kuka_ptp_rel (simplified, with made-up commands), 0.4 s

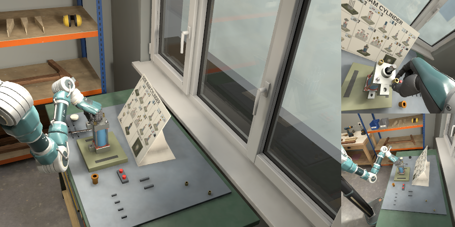R joints 19 0 -25 102 -34 -110 71, 522 -117 1006, 4 -3 -100, 48 -88 5, 5, tips 16 33 125, 16 61 126, 7 45 70, -10 42 62, -22 41 55. Torso joints 873. Base. Camera -525 -883 1920, 77 30 -56, 40 -92 6

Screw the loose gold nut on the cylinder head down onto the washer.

PTP_REL {A1 -0.05, A2 0.00, A3 0.00, A4 -0.05, A5 -0.01, A6 0.08, A7 0.06}
GRIP(1.0)
SET_thumb({thumb_x -13.3, thumb_y 5.2, thumb_z 0.2})
SET_index({index_x 13.5, index_y -6.1, index_z 0.1})
